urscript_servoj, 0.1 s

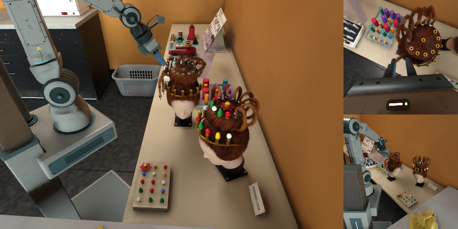R joints 32 -9 8 134 4 25 -4, 427 -156 289, 46 -20 -87, -38 -93 1, 26. Torso joints 519. Base. Camera -176 -779 674, 57 55 -61, 68 -74 -2
servoj([0.5538, -0.1585, 0.1373, 2.3310, 0.0637, 0.4450, -0.0754])
rq_move(195)
set_torso([0.519])
set_base([0.000, 0.000, 0.0000])

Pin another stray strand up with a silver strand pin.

servoj([0.8219, -0.1583, 0.5105, 2.3744, -0.2026, 0.4166, 0.4986])
set_torso([0.518])
set_base([0.000, 0.000, 0.0002])
